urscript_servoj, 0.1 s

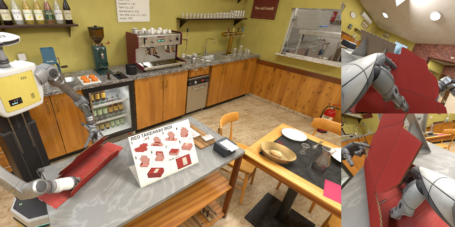R joints 73 44 -129 73 29 37 95, 604 -143 819, -47 44 -76, 72 70 -4, 50, tips 11 3 134, 18 92 136, 7 47 79, -11 44 70. L joints -2 35 -28 114 117 -1 -26, 533 104 897, 36 -90 -24, -88 -24 -42, 73, tips 9 10 133, 16 -111 134, 7 -47 80, -11 -44 71. Torso joints 794. Base. Camera 1434 -615 1723, -36 79 -49, 90 43 3
servoj([1.2667, 0.7655, -2.2450, 1.2681, 0.5058, 0.6507, 1.6548]) # right
rq_move(132) # right
set_thumb([0.011, 0.003, 0.134]) # right
set_index([0.018, 0.092, 0.136]) # right
set_middle([0.007, 0.047, 0.079]) # right
set_ring([-0.011, 0.044, 0.070]) # right
servoj([-0.0372, 0.6047, -0.4824, 1.9887, 2.0371, -0.0090, -0.4555]) # left
rq_move(74) # left
set_thumb([0.009, 0.010, 0.133]) # left
set_index([0.016, -0.111, 0.134]) # left
set_middle([0.007, -0.047, 0.080]) # left
set_ring([-0.011, -0.044, 0.071]) # left
set_torso([0.794])
set_base([0.000, 0.000, 0.0000])

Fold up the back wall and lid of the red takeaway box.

servoj([1.2499, 0.7570, -2.2391, 1.2517, 0.5059, 0.6528, 1.6367]) # right
rq_move(129) # right
set_thumb([0.011, 0.005, 0.134]) # right
set_index([0.016, 0.097, 0.136]) # right
set_middle([0.007, 0.047, 0.078]) # right
servoj([-0.1721, 0.6307, -0.3770, 2.0969, 2.1518, -0.0960, -0.5558]) # left
rq_move(75) # left
set_index([0.016, -0.110, 0.134]) # left
set_ring([-0.011, -0.044, 0.072]) # left
set_base([0.000, 0.000, -0.0001])
